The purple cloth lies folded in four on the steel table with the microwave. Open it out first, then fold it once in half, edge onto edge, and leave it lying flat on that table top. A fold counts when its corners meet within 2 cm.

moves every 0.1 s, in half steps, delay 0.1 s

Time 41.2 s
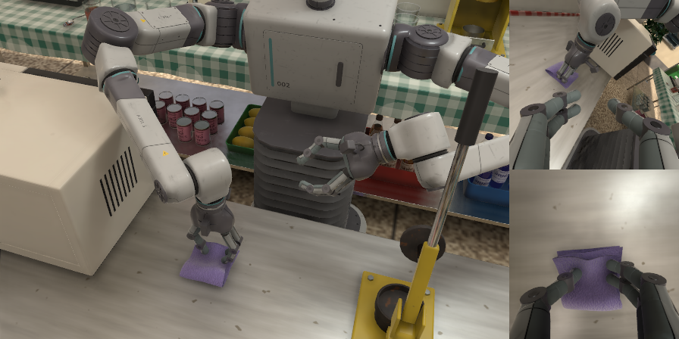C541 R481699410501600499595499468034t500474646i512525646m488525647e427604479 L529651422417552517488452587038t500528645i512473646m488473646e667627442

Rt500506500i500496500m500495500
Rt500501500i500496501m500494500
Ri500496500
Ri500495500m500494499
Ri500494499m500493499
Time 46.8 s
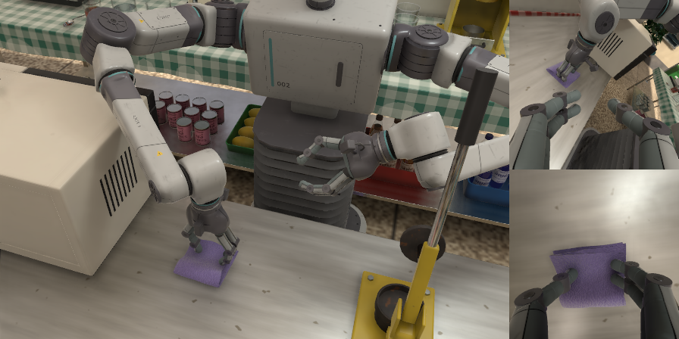C541 R479699410501600500592499461047t500468645i512531646m488531646e425605480 L529651422417552517488452587038t500528645i512473646m488473646e667627442

Rt500505500i500496500m500496500
hold
Rt500505500
Rt500505500i500496500m500496500
Rt500505500i500496500
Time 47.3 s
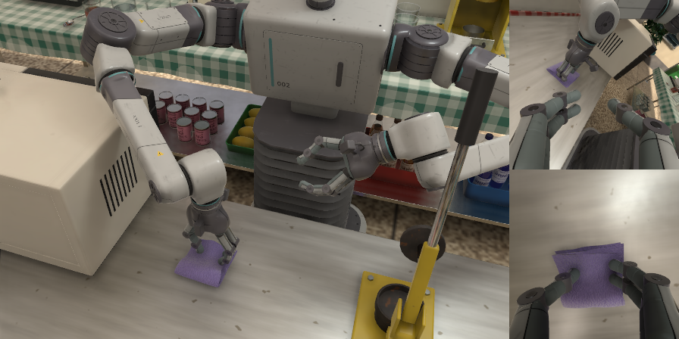C541 R479699410501600499592499461040t500471645i512529646m488529646e426605480 L529651422417552517488452587038t500528645i512473646m488473646e667627442

Rt500505500m500496500
Rt500505500i500496501m500496501
Rt500505500
Rt500506500i500495500m500496500
Rt500501500i500494500m500494500
R498504503i500494499
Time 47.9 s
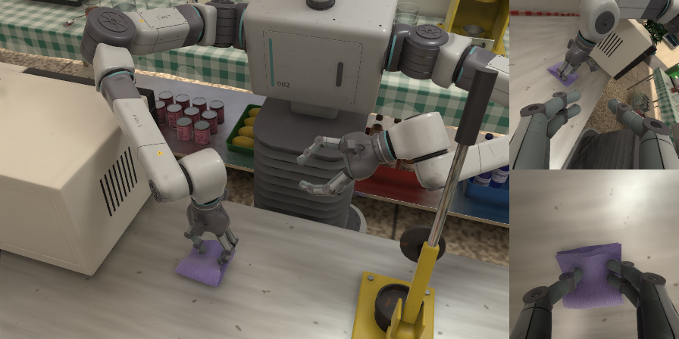C541 R479699410501600499592499461033t500476646i512525647m488526647e426605480 L529651422417552517488452587038t500528645i512473646m488473646e667627442

Ri500494499
Ri500494499m500493499
R496502505i500495500
Ri500495500m500498499
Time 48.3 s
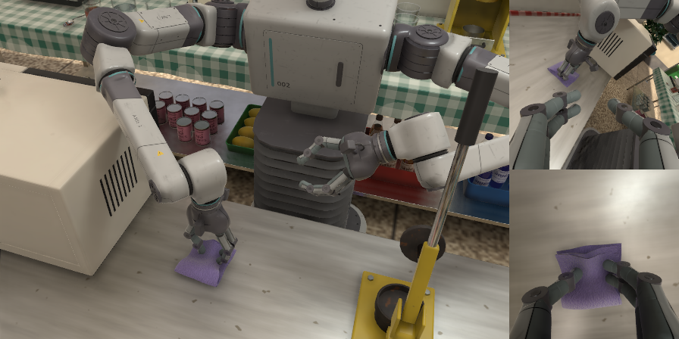C541 R479698410501600499592499461030t500474646i512520646m488524647e426605480 L529651422417552517488452587038t500528645i512473646m488473646e667627442

Ri500496500
Ri500495500
Ri500495500
Ri500494500
R498504503i500494499
Rt500503499i500497499
Rt500507498i500495498m500496499
Rt500510497i500494497m500494498
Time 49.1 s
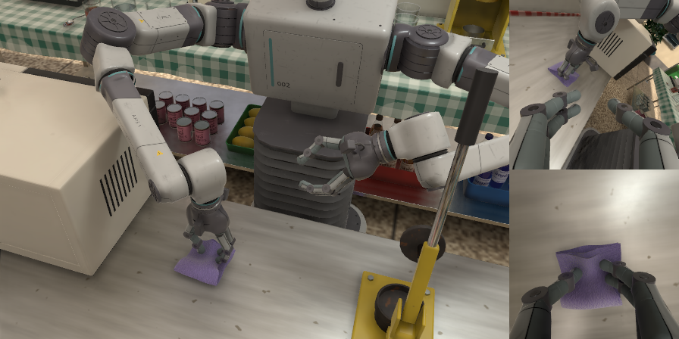C541 R479698410501600499592499461028t500474646i512515647m488523647e425605480 L529651422417552517488452587038t500528645i512473646m488473646e667627442

Ri500494498m500495499
R500502503
R500502503t500505499
Rt500505499m500496499
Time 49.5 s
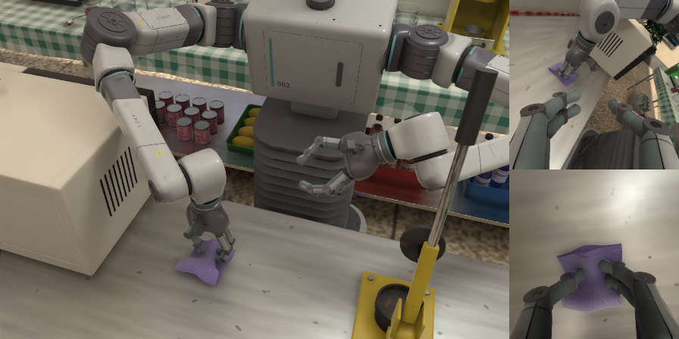C541 R479699410501600500592499461021t500479645i512514646m488521646e426605480 L529651422417552517488452587038t500528645i512473646m488473646e667627442

Ri500496499
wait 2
Rt500508498i500494498m500494499
Rt500512496i500490497m500491498
Rt500513495m500491497
Ri500490496m500491497
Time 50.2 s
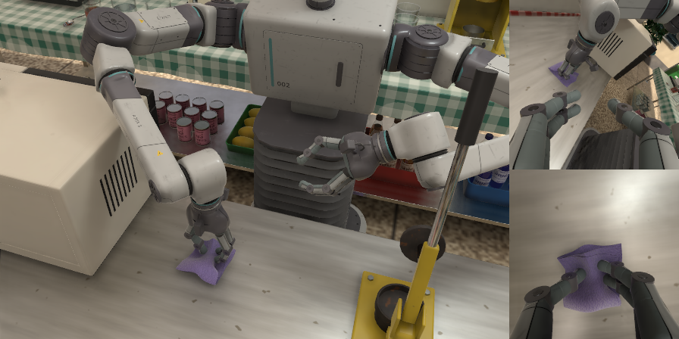C541 R479699410501600500592499461017t500480645i512511646m488519646e426605480 L529651422417552517488452587038t500528645i512473646m488473646e667627442

Rt500512496
Ri500492497m500492498
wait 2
R500494503
R500492503t500512496i500491497m500491498
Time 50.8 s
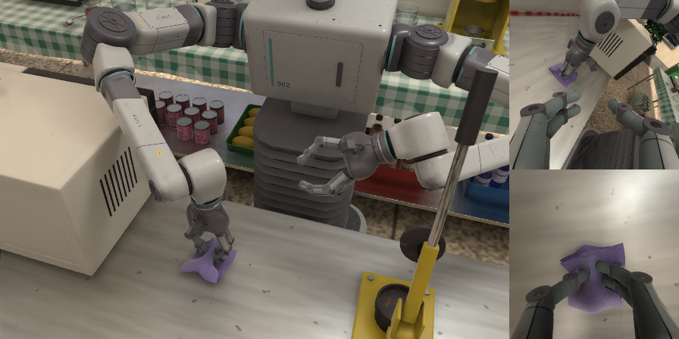C541 R479698410501600500592499461013t500483644i512509645m488517645e426605480 L529651422417552517488452587038t500528645i512473646m488473646e667627442

R500490503t500512496
R499486504t500511496i500492497m500491497
R498482503t500511496i500491497m500490497
R499482502t500511496
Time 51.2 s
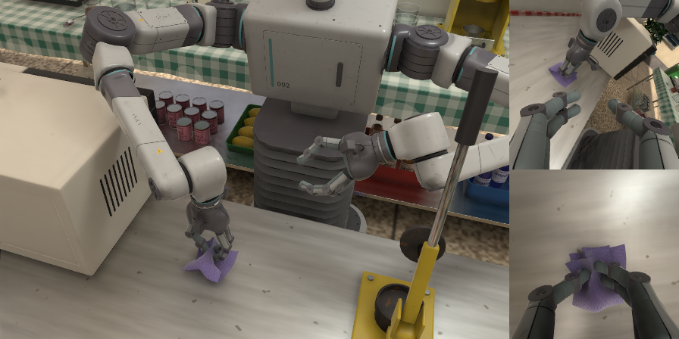C541 R479697410501600500592499461009t500486643i512507645m488516645e425604481 L529651422417552517488452587038t500528645i512473646m488473646e667627442

R500482500
R502478501t500512495i500491496
R503464502m500490497
R508448503500498500500i500490496
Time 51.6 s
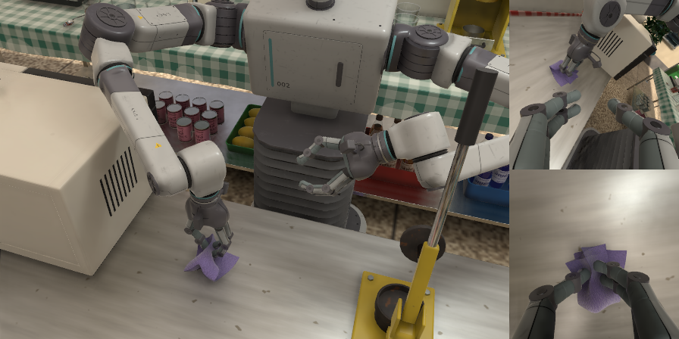C541 R479693410501600500592499461008t500486644i512507645m488515645e425603481 L529651422417552517488452587038t500528645i512473646m488473646e667627442

R512432501
R512422501500496500500m500489496
R512418501
R512416501500496500500t500513495
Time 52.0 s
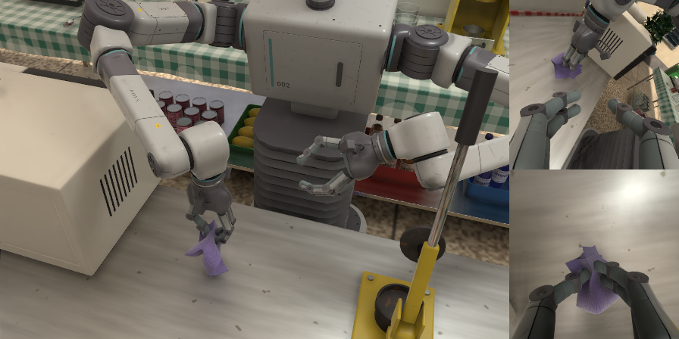C541 R481681410501600500593499463007t500486644i512506645m488515646e425598483 L529651422417552517488452587038t500528645i512473646m488473646e667627442

R513418500
R514418501501498498500e513470503
R513418503501496498500e513472503
R513418503500496500500e516470502
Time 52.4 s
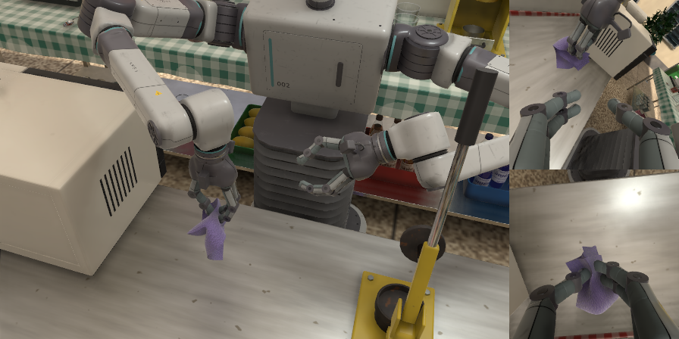C541 R484664410501600500593499464007t500486644i512506645m488515646e427591485 L529651422417552517488452587038t500528645i512473646m488473646e667627442

R512420501500496500500
R513418500
R509432502500498500500
R508448503500498500500
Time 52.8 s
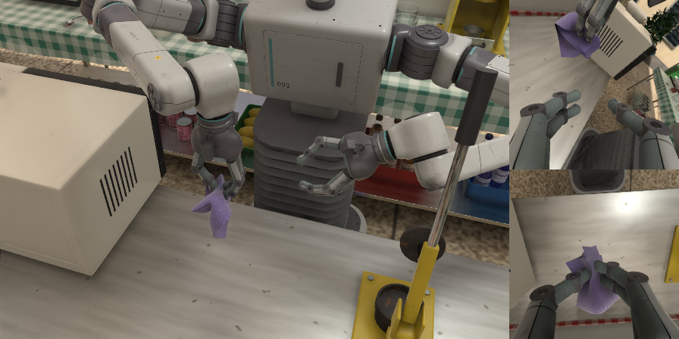C541 R487647410502600500594499467007t500486644i512506646m488515646e430585486 L529651422417552517488452587038t500528645i512473646m488473646e667627442

R503470502
hold
hold
hold
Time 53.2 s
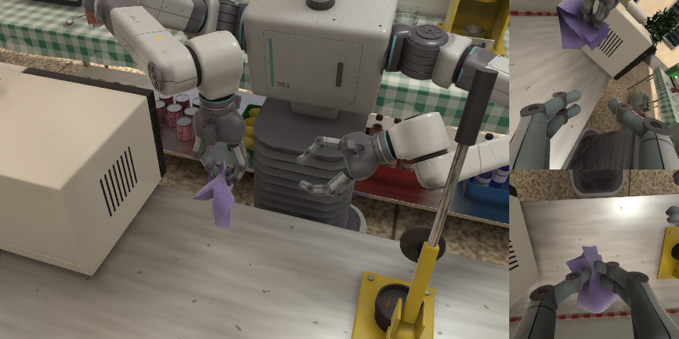C541 R488640409501600500595499468007t500486644i512506646m488515646e431583486 L529651422417552517488452587038t500528645i512473646m488473646e667627442

hold
hold
hold
hold
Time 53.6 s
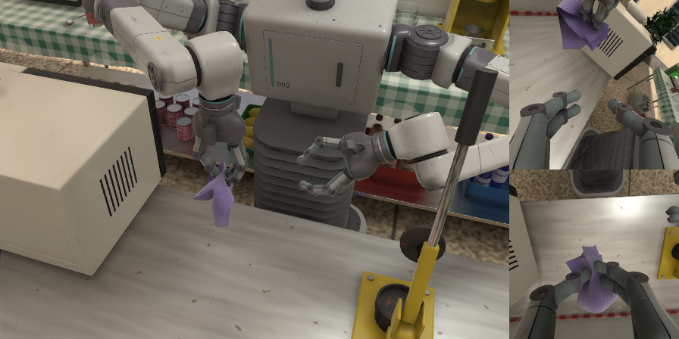C541 R488640409501600500595499468007t500486644i512506646m488515646e431583486 L529651422417552517488452587038t500528645i512473646m488473646e667627442

hold
R498496506497490498500 L498496503499500502500
R498492509495480496500 L495494503496500505500
R496488512492472497500 L492492504497500508500
R497488513492466497500 L492490504495500509500
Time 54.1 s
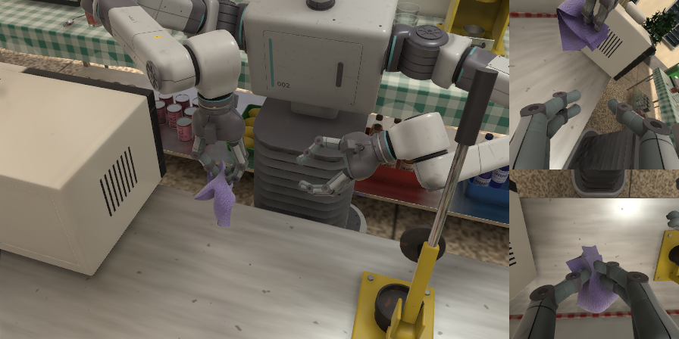C541 R488640410503600499597497474007t500486644i512506646m488515646e430583487 L529651422416551517489453587038t500528645i512473646m488473646e668627442

R497488513491464495500 L490490503495500509500
R497488513492462494500 L490490503494500508500
R494486513491462495500 L489490504494500508500
R494486513491462495500 L489490504494500511500
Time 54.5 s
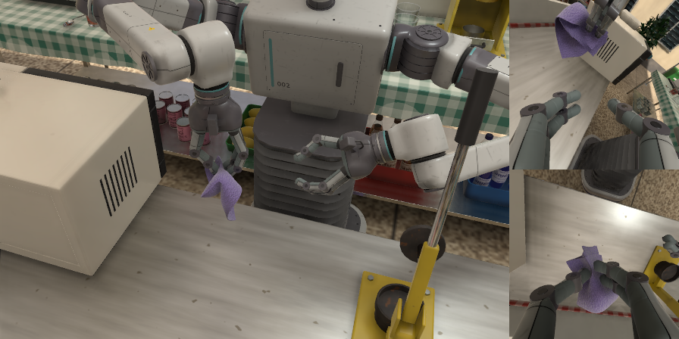C541 R487638412507600494600493500007t500486644i512506646m488514646e426585490 L527649422413547515491455589038t500528645i512473646m488473646e668628442

R496486512491464495500 L490490503494500511500
R496488512494464495500 L493492502495500509500
R497488513494464495500e486510512 L492492504495500509500
R494488513492464494500e486510512 L492492504495500509500
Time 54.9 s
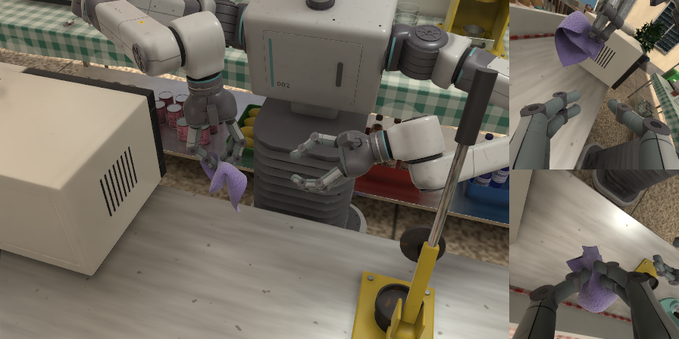C541 R487636414512599491596491527007t500486644i512506645m488514645e421587494 L525647422410541513494458591038t500528645i512473646m488473646e668630442

R496486512491464495500 L490490503495500509500
R494486513491462495500 L489488504495502509500
R496488515491462495500 L489492504495502509500
R496488512494464495500 L490492503493500509500
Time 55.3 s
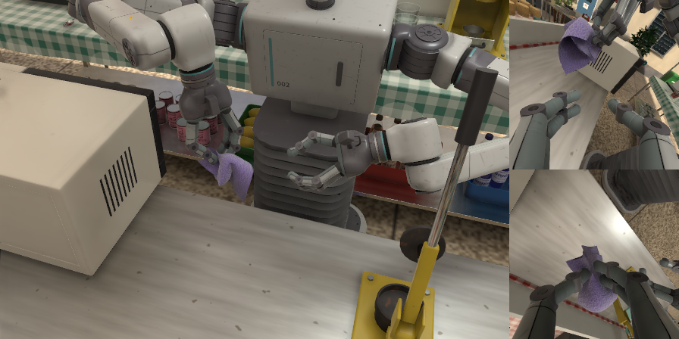C541 R486633416519598489585490552007t500486644i512506645m488514645e418589497 L523646422407536513498461592038t500528645i512473646m488473646e668631442

R497488510492464497500i500490496 L492492504494500511500
R496488512491464495500 L492490504495500509500
R497486513491464495500m500490497 L492490501495500509500
R497488513492462494500 L490490503495500509500
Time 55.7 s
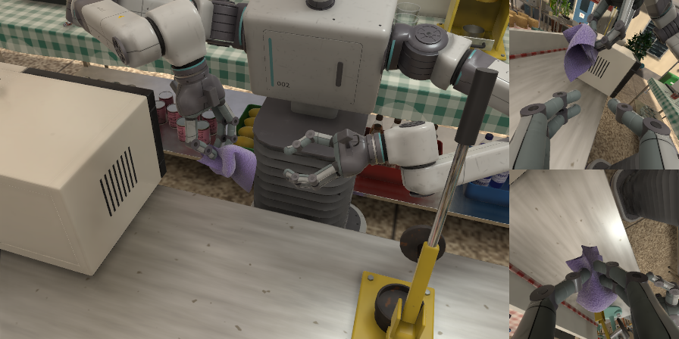C541 R485631418525596489568491573007t500486644i512506646m488514645e415593499 L521645422405530512500464593038t500528645i512473646m488473646e667633442

R496488512492462494500t500514494 L490492503495500509500
R494488511491464495500 L490492503495500509500
R496486512492464497500 L492490504494500511500
R497486513492464497500e497506500 L492490504493500509500
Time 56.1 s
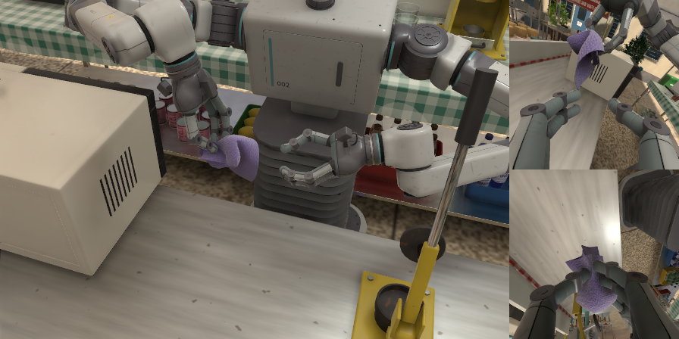C541 R484629420531595491546494588006t500486645i512506646m488513645e413596500 L519643422404524511503468595038t500528645i512473646m488473646e666636442

R499486512492462494500 L492490504494500508500
R497488510492464494500i500490495 L490490503495500509500
R497492510495472496500t500514494i500489495m500491497 L493494502497500508500
R498492509496480499500 L496494502498500506500
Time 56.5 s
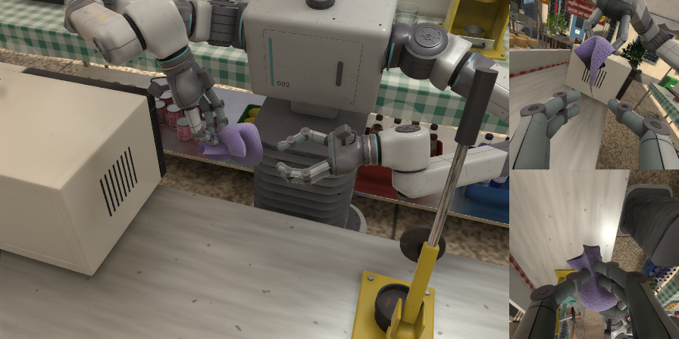C541 R484627422537593494521498598005t500486644i512506646m488511645e412598501 L518641422402518510505472596038t500528645i512473646m488473646e666639442

hold
R500496503498496499500 L499496504
hold
hold
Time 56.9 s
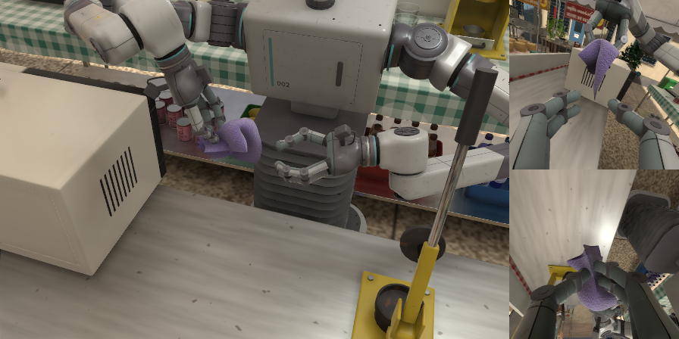C541 R484626423538593496512499599005t500486645i512506646m488511645e412599501 L517641422402516510505473596038t500528645i512473646m488473646e665641442

hold
hold
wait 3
L482500504
L462502506
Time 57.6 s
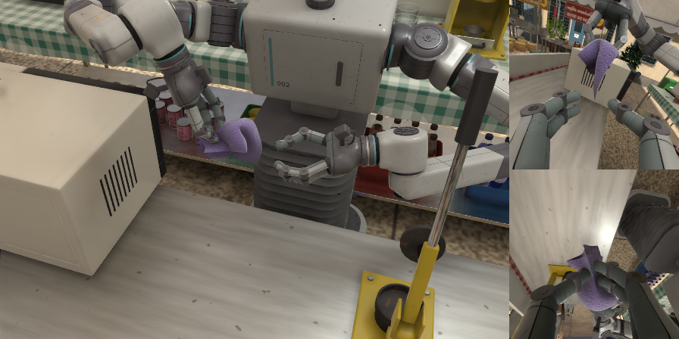C541 R484626423538592496512499599005t500486645i512506646m488511645e412599501 L517641422402516510505473596038t500528645i512473646m488473646e665641442

L450504509
L450504509498500499500
L454504510e459496465
L463502509e464496472
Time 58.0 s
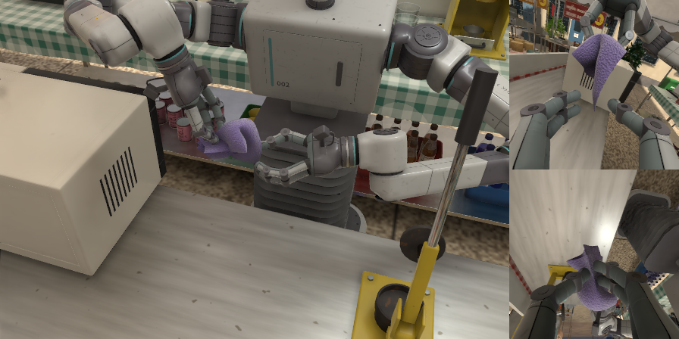C541 R484627423538592496512499599005t500486645i512506646m488511645e412599501 L507642424402516510506473596038t500528645i512473646m488473646e658642435

L478500505e476500481
Le489502491
L500498503
Lt500497500i500502500m500502500
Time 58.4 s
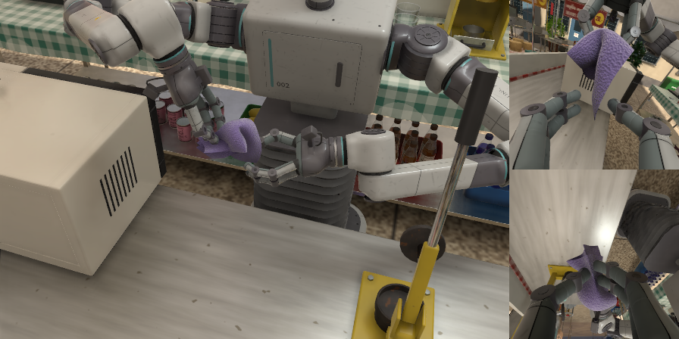C541 R484627423538592496512499599005t500486645i512506646m488511645e411599501 L502643424402516510505473596038t500528645i512473646m488473646e653641431

Lt500495500i500504500m500504500
Li500504500m500504500
Lt500495500i500504500m500504500
Lt500495500i500504500m500504500
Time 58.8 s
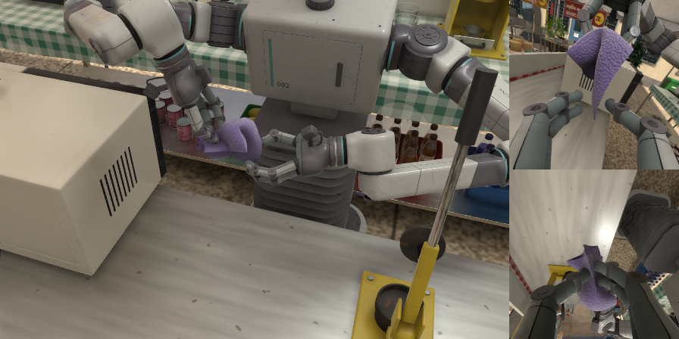C541 R484626423538592496512499599005t500486645i512506646m488511645e411599501 L503643424402516510505473596030t500524645i512476646m488476646e653641431

Lt500495500i500504500m500504500
Lt500495500i500504500m500504500
Lt500495500i500504500m500504500
Lt500495500i500504500m500504500
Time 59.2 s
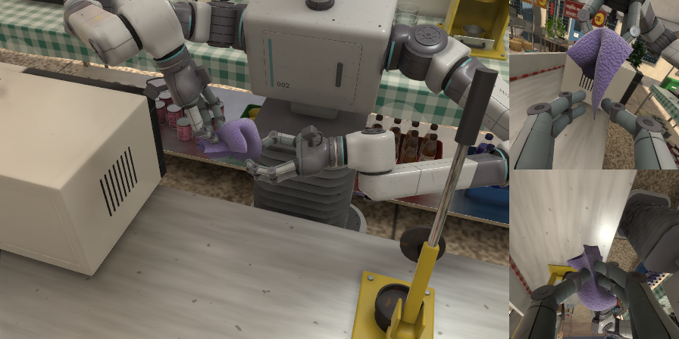C541 R484626423538592496512499599005t500486645i512506646m488511645e411599501 L503643424402516510505473596020t500518645i512481646m488481646e653641431

Lt500495500i500504500m500504500
Lt500495500i500504500m500504500
Lt500495500i500504500m500504500
Lt500495500i500504500m500504500
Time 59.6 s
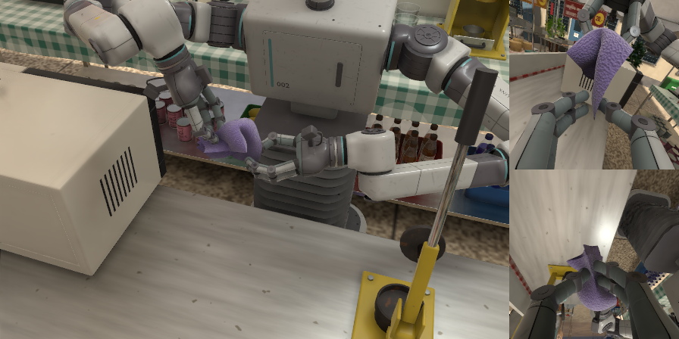C541 R484626423538592496512499599005t500486645i512506646m488511645e411599501 L503643424402516510505473596009t500512645i512485646m488485646e653641431

Lt500495500i500504500m500504500
Lt500495500i500504500m500504500
Lt500495500i500504500m500504500
Lt500495500i500504500m500504500
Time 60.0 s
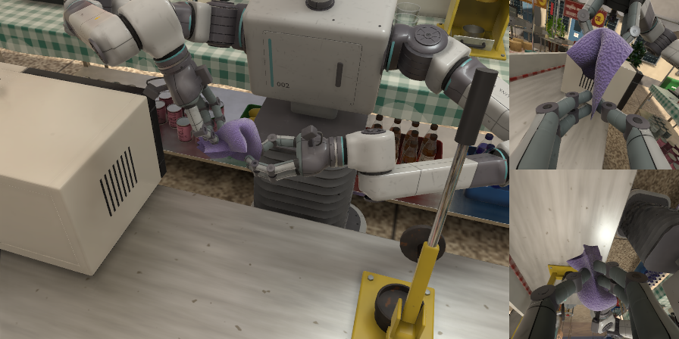C541 R484626423538592496512499599005t500486645i512506646m488511645e411599501 L503643424402516510505473596000t500507646i512489647m488489647e653641431

Lt500495500i500505500m500505500
Lt500498499i500506499m500506499
Li500508499m500507499
Li500509499m500508499
hold
Li500506498
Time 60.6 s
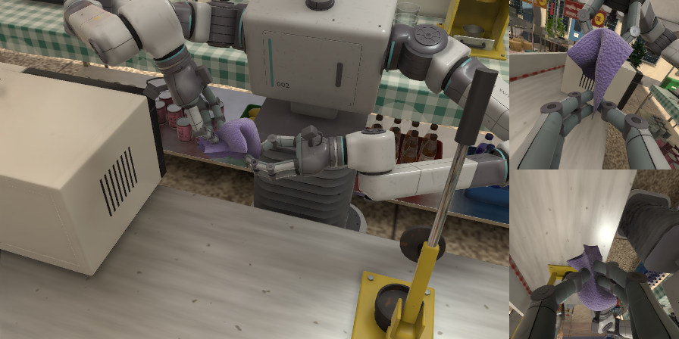C541 R484626423538592496512499599005t500486645i512506646m488511645e411599501 L503643424402516510505473596000t500509647i512492648m488492648e653641431

Lt500490496i500507496m500506497
Lt500485494i500510495m500509496
Lt500483492i500512494m500511494
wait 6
L502496501
hold
hold
L502498501
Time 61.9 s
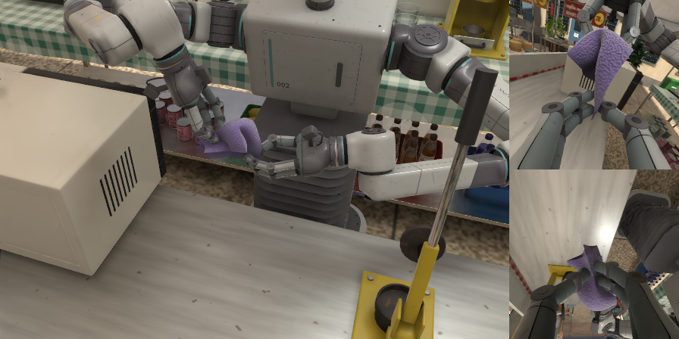C541 R484626423538592496512499599005t500486645i512506646m488511645e411599501 L503643424402516510505473596000t500508647i512492648m488494647e653641432

hold
L502496501498502499500
R503500500 L505490497496504492500
R504502495498502499500 L511484489492506481500
R505504491500506497500 L516478482489508471500
R503506490498506496500 L519476479488510467500
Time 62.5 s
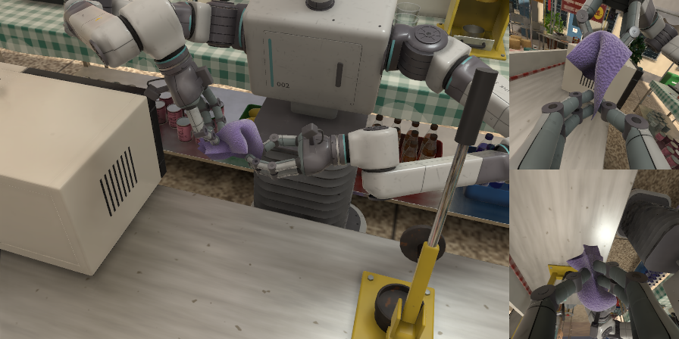C541 R484627422538592496512500599005t500486645i512506646m488511645e412599500 L504642423403523512506476597000t500508647i512492648m488494647e653636430

R503506490498506496500 L520474478487510464500e481422485
R503506490498506496500 L520474478487512462500
R506506489500506497500 L520474480486512463500
R506508489500506497500 L522476479486512463500
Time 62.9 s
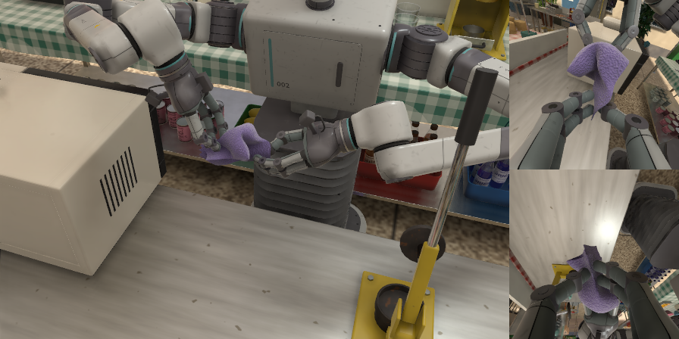C541 R485628419541591493517500599005t500486645i512506646m488511645e412600500 L508638418413546516508482598000t500508647i512492648m488494647e651620428

R504506488497506498500 L520474478486510463500
R504506488497506498500 L519476479487510464500
R510508487498504496500 L516474480486512463500e456444488
R515510484500504497500e510500485 L516476477486512463500
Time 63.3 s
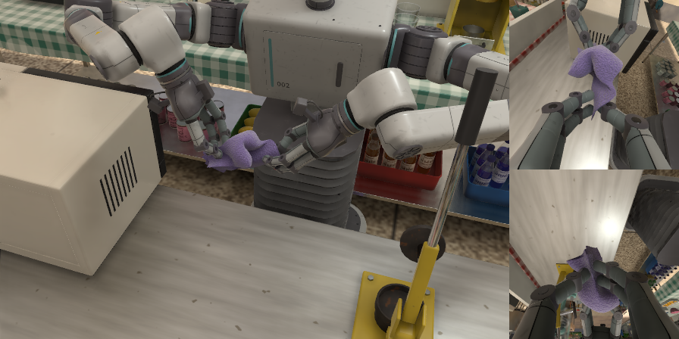C541 R486631416542590490521501598005t500486645i512506646m488510645e412601499 L513634413429569517513489599000t500508647i512492648m488494647e645609425

R519510482500506497500 L515476474487510464500
R526510480498506496500 L517476472486510463500
R529516479498506496500 L517478472486512463500
R527514478498506496500 L515476471486512463500
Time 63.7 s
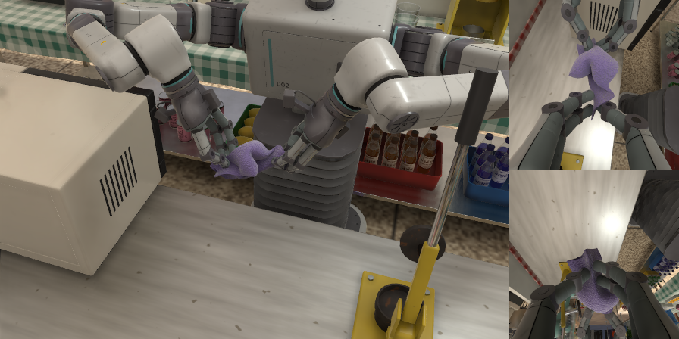C541 R490633412544589489525500597005t500486645i512506646m488510645e414601496 L517630407451586514518494598000t500508647i512492648m488494647e635598424

R527514478500506497500 L514476470487510464500
R527514478500506497500 L515476471486510466500
R529512477497506498500 L517478472484512465500
R527512478497506498500 L515478474484512465500
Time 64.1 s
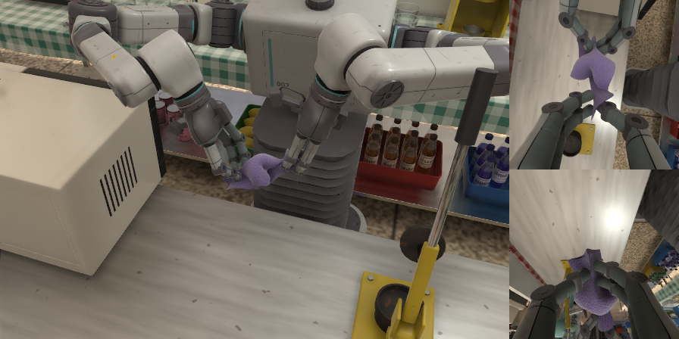C541 R496637407546588487529500596004t500486645i512506646m488509644e416603492 L520626401475596509525498597000t500508647i512492648m488494647e623589423

R524510483500504497500 L513480477488508470500
R514508488500504497500 L511484483490506477500e455474508
Rt500507496i500496497m500499499 L507488491494504485500
Rt500495500i500510500m500509501
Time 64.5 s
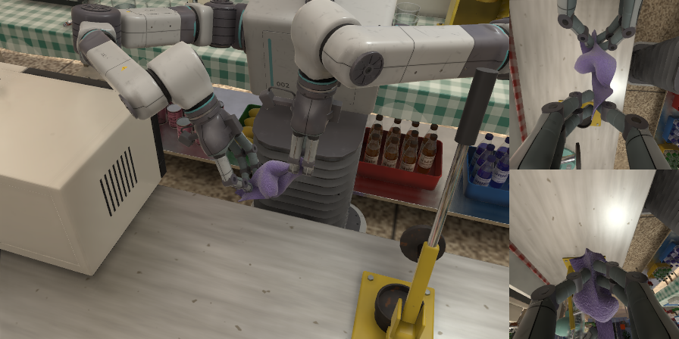C541 R500640403547587484532500595004t500487644i512506646m488510645e419604488 L523623395497600502531499595000t500508647i512492648m488494647e613582425

R500494503t500486501i500520501m500516502 L502498501
R499494502t500484502i500521501m500516502
R496494502t500488501i500514501
R493494505t500495500i500506500m500505500 L502498501498500499500
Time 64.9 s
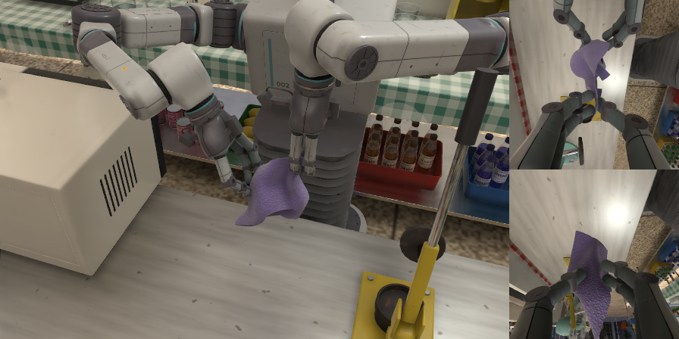C541 R500639403547587484532500595028t500476645i512521647m488522646e419604488 L524622395500600500532500595000t500508647i512492648m488494647e611581425

R485488509500502500500t500499500 L502498504494500501500
R476484511498504499500 L502496504493500502500
R464476517498506496500 L502496504489500504500
R455476521498508496500 L502496504485500506500
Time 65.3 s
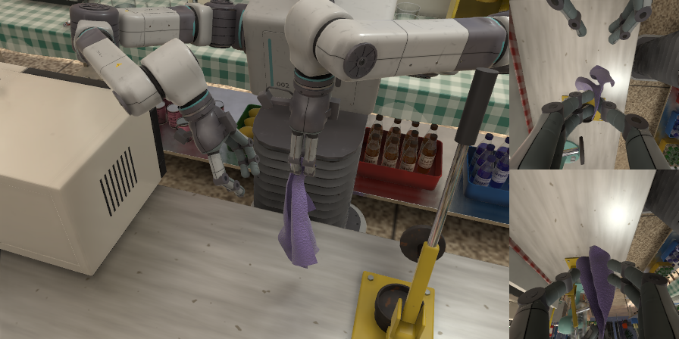C541 R497638404547586483534500594038t500471646i512527647m488527646e417604491 L524622395499600498532502595000t500508647i512492648m488494647e612581426

R460486525498512496500 L501496506477500510500
R473500527498516493500 L502496507471500511500
R482510529496518492500 L503498505466500511500
R484516530496520492500 L503498505464500513500
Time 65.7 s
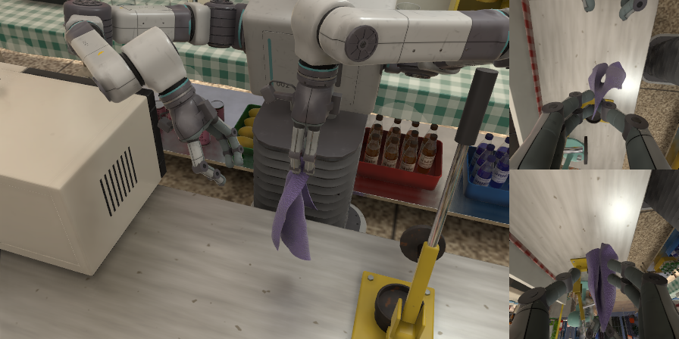C541 R489635408549584477541500591038t500472646i512527647m488527646e411605499 L524622395494598483531518593000t500508647i512492648m488494647e618579428

R487518533496520492500e474512549 L502498507463500514500e533488516
R487520533497520490500 L503498505462500513500
R487520533496520489500 L503500505462500513500
R486520530496520492500 L503500505464500513500m500510496
